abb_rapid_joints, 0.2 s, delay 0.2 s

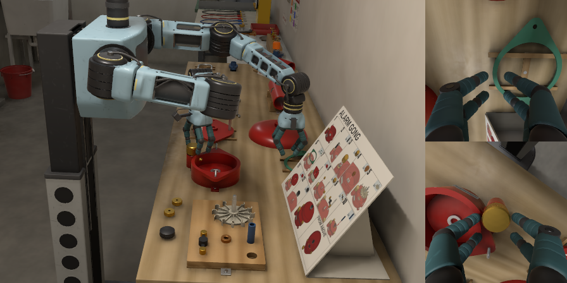R joints 83 7 -101 113 79 -82 -14, 285 52 69, 0 0 -100, -51 86 0, 48, tips 18 -32 131, 19 32 131, -19 32 131, -19 -32 131. L joints 91 8 -112 55 -77 72 45, 575 64 63, 0 0 -100, 100 1 0, 24, tips 19 20 131, 19 -20 131, -19 -20 131, -19 20 131. Torso joints 769. Base. Camera 335 -1371 733, 0 91 -41, 100 2 4
T_ROB_R: MoveAbsJ [82.5,7.4,-100.6,112.8,78.6,-82.4,-14.0], vmax, fine, tool0;
T_ROB_R: g_MoveTo 48.3;
T_ROB_R: Set_thumb [18.3,-32.2,131.2];
T_ROB_R: Set_index [18.6,32.3,131.3];
T_ROB_R: Set_middle [-18.6,32.1,131.0];
T_ROB_R: Set_ring [-18.6,-32.1,131.0];
T_ROB_L: MoveAbsJ [90.7,8.5,-112.0,55.5,-76.8,72.2,45.4], vmax, fine, tool0;
T_ROB_L: g_MoveTo 23.6;
T_ROB_L: Set_thumb [18.6,19.9,130.6];
T_ROB_L: Set_index [18.6,-19.9,130.5];
T_ROB_L: Set_middle [-18.6,-19.9,130.5];
T_ROB_L: Set_ring [-18.6,20.4,130.9];
Set_torso [769.1];
Set_base [0.0,0.0,0.0];

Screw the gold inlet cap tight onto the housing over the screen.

T_ROB_R: MoveAbsJ [85.9,3.8,-103.1,113.4,80.7,-79.6,-74.5], vmax, fine, tool0;
T_ROB_R: g_MoveTo 47.7;
T_ROB_R: Set_thumb [18.3,-32.6,131.2];
T_ROB_R: Set_middle [-18.6,32.2,130.9];
T_ROB_R: Set_ring [-18.6,-32.2,130.9];
T_ROB_L: MoveAbsJ [90.7,8.5,-112.0,55.5,-76.7,72.2,45.5], vmax, fine, tool0;
T_ROB_L: g_MoveTo 23.7;
T_ROB_L: Set_thumb [18.6,20.2,130.3];
T_ROB_L: Set_index [18.6,-19.8,130.6];
T_ROB_L: Set_middle [-18.6,-19.8,130.6];
T_ROB_L: Set_ring [-18.6,19.6,130.6];
Set_base [-0.2,-0.2,0.0];
